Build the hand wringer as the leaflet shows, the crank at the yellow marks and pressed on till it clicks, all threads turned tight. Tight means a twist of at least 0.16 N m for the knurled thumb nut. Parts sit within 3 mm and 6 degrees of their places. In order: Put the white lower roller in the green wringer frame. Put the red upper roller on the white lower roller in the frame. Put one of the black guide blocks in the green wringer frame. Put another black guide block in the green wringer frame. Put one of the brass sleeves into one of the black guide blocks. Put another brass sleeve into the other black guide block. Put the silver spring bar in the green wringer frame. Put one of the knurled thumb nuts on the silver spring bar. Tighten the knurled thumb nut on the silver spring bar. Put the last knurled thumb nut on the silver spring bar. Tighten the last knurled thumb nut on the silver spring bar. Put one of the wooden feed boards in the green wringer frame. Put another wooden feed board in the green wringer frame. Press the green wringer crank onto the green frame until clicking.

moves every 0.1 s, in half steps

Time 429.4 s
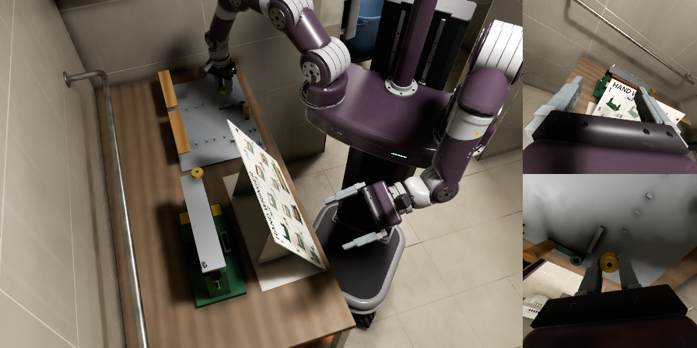C553 R454777555500600501413500549031e482661530 L530707373408531479468466589094e600627410

R498478420498486500500
R500486448498490500500
R500492476
R500496492
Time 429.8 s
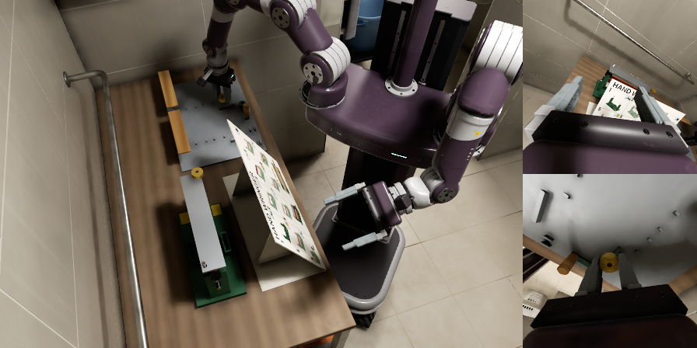C553 R454774543500600501409500542031e481656524 L530707373407531479468466589094e600627410

hold
hold
B501500501
B506504510
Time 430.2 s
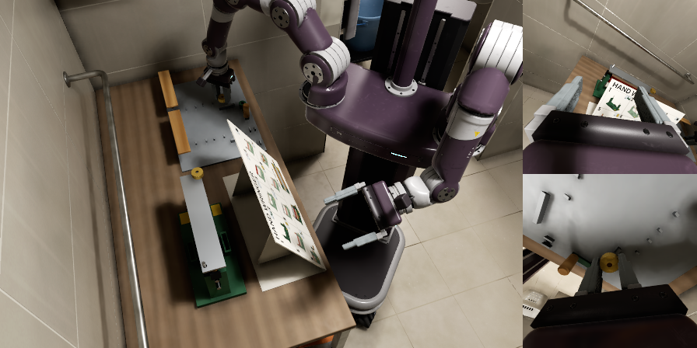C553 R454774543500600500409500542031e481656524 L530706373408531479468466589094e600627410

B516510527
B526517545
B533523557
B535525561
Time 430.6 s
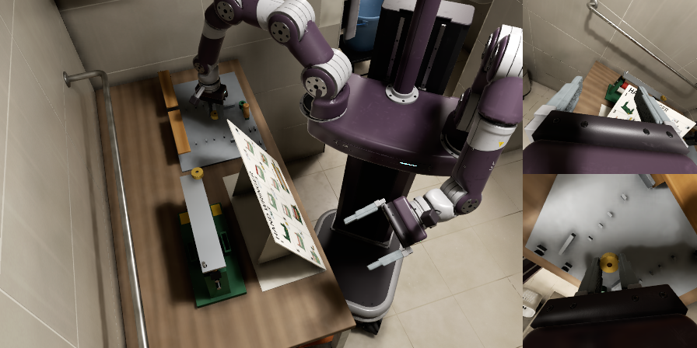C553 R447774517500600500405500532031e477655500 L543706356411532468458466584094e609627401

B533523558
B526518547
B517511530
hold
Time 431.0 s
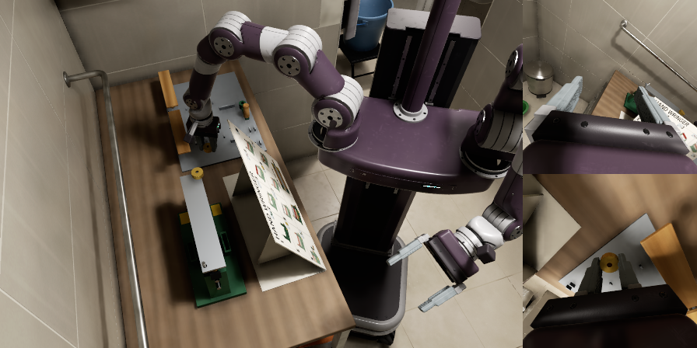C553 R445774483500600501402500518031e476656472 L562707337416531456447466578094e620627392

R498500508498500499500
hold
hold
hold
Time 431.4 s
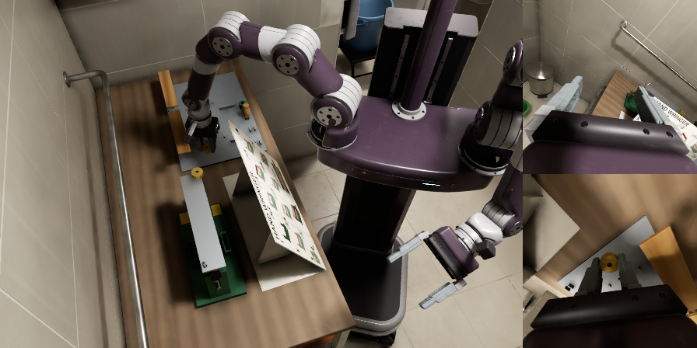C553 R444774484501600500402501518031e476656472 L561706338416531456447467578094e620627392

hold
hold
hold
R502480501
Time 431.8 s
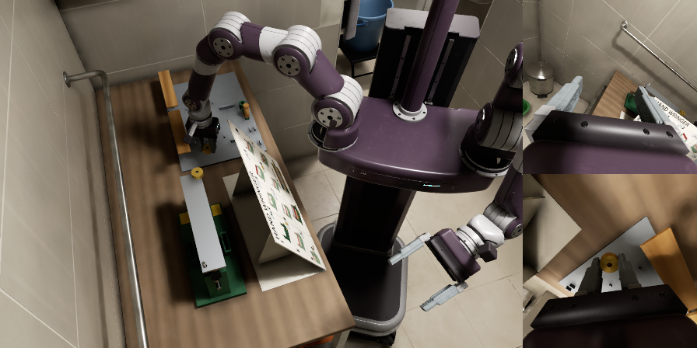C553 R445774483500600500402500518031e476656471 L562707338416531456447466578094e620627392

R502456499
R504428493
R504410486
R504398476
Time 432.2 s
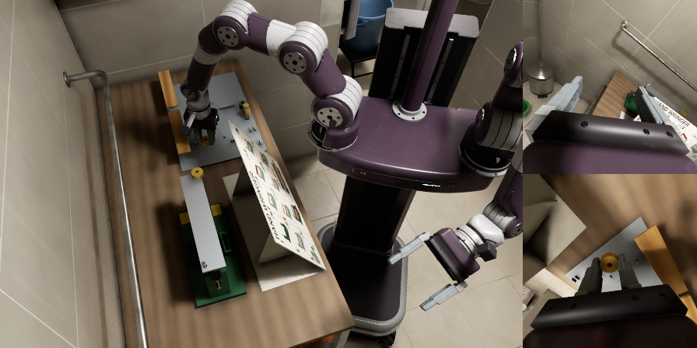C553 R445764483500600500402500518031e481645469 L562707338416531456447466578094e620627392

R505394466
R506398452501502498500
R506406436
R509420420
